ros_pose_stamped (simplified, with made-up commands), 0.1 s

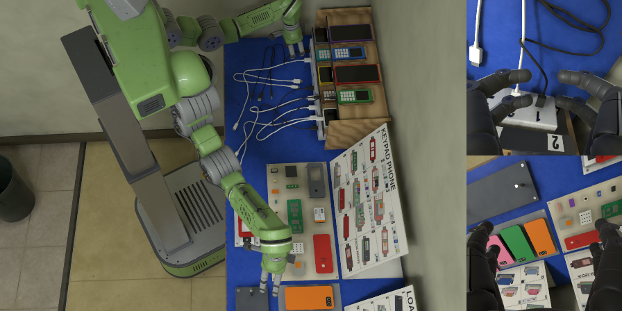R 98 -601 1007, 0 0 -100, 70 71 0, 126, tips 18 -74 147, 18 74 147, -18 74 147, -18 -74 147. L 612 150 854, 10 -2 -100, 23 97 0, 29, tips 18 22 130, 18 -22 130, -18 -22 130, -18 22 130. Base. Camera -124 -968 2527, 17 44 -88, 88 -47 -6
right_pose: {position: {x: 0.0982, y: -0.6008, z: 1.0066}, orientation: {x: 0.380, y: 0.925, z: -0.001, w: 0.001}}
right_gripper: {position: 0.1261}
right_thumb: {thumb_x: 0.0184, thumb_y: -0.0739, thumb_z: 0.1467}
right_index: {index_x: 0.0184, index_y: 0.0737, index_z: 0.1467}
right_middle: {middle_x: -0.0184, middle_y: 0.0737, middle_z: 0.1467}
right_ring: {ring_x: -0.0184, ring_y: -0.0737, ring_z: 0.1467}
left_pose: {position: {x: 0.6118, y: 0.1497, z: 0.8542}, orientation: {x: 0.116, y: 0.992, z: -0.006, w: 0.049}}
left_gripper: {position: 0.0285}
left_thumb: {thumb_x: 0.0182, thumb_y: 0.0222, thumb_z: 0.1305}
left_index: {index_x: 0.0184, index_y: -0.0223, index_z: 0.1302}
left_middle: {middle_x: -0.0184, middle_y: -0.0221, middle_z: 0.1302}
left_ring: {ring_x: -0.0184, ring_y: 0.0219, ring_z: 0.1302}
base: {forward: 0.0000, left: 0.0000, turn_left: 0.000}

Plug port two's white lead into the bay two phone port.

right_pose: {position: {x: 0.0985, y: -0.6008, z: 1.0065}, orientation: {x: 0.380, y: 0.925, z: -0.001, w: 0.001}}
right_index: {index_x: 0.0184, index_y: 0.0736, index_z: 0.1467}
right_middle: {middle_x: -0.0184, middle_y: 0.0736, middle_z: 0.1467}
right_ring: {ring_x: -0.0184, ring_y: -0.0736, ring_z: 0.1467}
left_pose: {position: {x: 0.6079, y: 0.1492, z: 0.8673}, orientation: {x: 0.133, y: 0.990, z: -0.006, w: 0.048}}
left_gripper: {position: 0.0257}
left_thumb: {thumb_x: 0.0182, thumb_y: 0.0202, thumb_z: 0.1305}
left_index: {index_x: 0.0184, index_y: -0.0203, index_z: 0.1302}
left_middle: {middle_x: -0.0184, middle_y: -0.0201, middle_z: 0.1302}
left_ring: {ring_x: -0.0184, ring_y: 0.0199, ring_z: 0.1302}
base: {forward: 0.0003, left: -0.0001, turn_left: 0.000}
